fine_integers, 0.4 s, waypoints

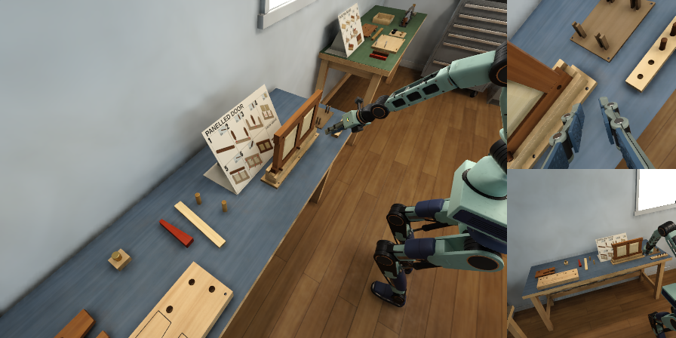R 626 -15 94, 58 -18 -80, -56 -80 -22, 27. Base. Camera 426 953 835, 37 -56 -74, -83 -56 1
62650,-1524,9449,-27824,9961,-9969,2718,0,0,0

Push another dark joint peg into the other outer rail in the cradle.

63733,-10585,10090,-27182,13554,-3667,2718,-20,-1,3
